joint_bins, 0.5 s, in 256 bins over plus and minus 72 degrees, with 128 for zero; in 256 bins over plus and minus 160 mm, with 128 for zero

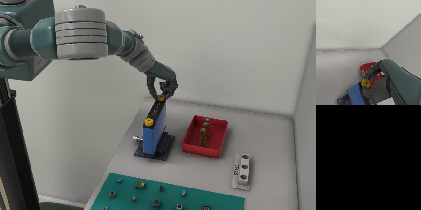R joints 112 22 -119 121 56 -48 81, 448 87 955, 0 1 -100, 80 60 0, 17, tips 14 32 123, 23 63 124, 6 64 124, -10 40 62, -21 39 56. Torso joints 683. Base. Camera 655 -917 1568, -18 83 -54, 98 21 0

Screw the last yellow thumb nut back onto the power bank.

124 111 136 124 136 82 183 2 130 134 125 128 126 128 128 125 126 128 129 125 128 128 125 127 128 128 128
